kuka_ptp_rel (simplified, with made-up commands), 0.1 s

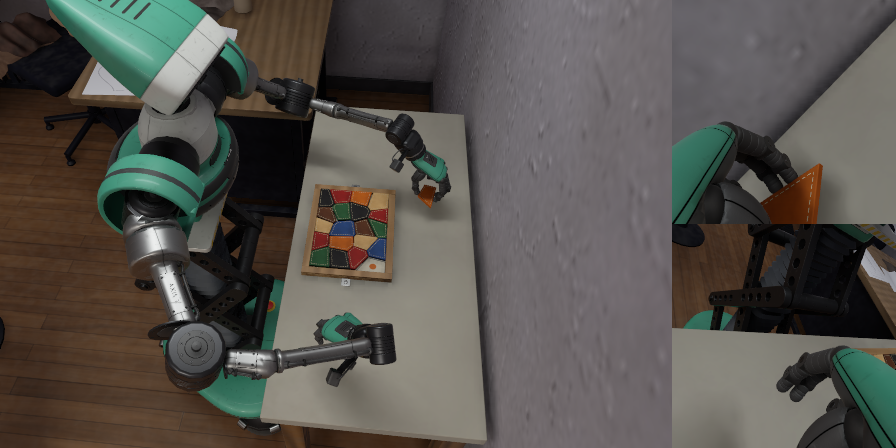R joints 70 65 -83 86 115 -95 -119, 377 -324 99, 0 2 -100, -74 67 2, 70, tips 15 4 124, 24 89 125, 7 89 126, -10 41 66, -21 39 60. L joints 40 31 -38 87 34 -67 20, 585 172 80, -1 0 -100, -98 21 1, 38, tips 15 -18 124, 24 -71 125, 6 -71 125, -10 -41 58, -21 -41 53. Torso joints 350. Base. Camera 422 -808 1196, -6 60 -79, 100 9 0

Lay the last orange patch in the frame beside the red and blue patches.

R: PTP_REL {A1 0.11, A2 0.26, A3 0.03, A4 -0.03, A5 -0.51, A6 -0.24, A7 -0.20}
L: PTP_REL {A1 -0.04, A2 -0.30, A3 -1.26, A4 1.54, A5 3.26, A6 -0.10, A7 -5.17}
L: GRIP(22.9)
L: SET_ring({ring_x -0.9, ring_y -1.2, ring_z -1.2})
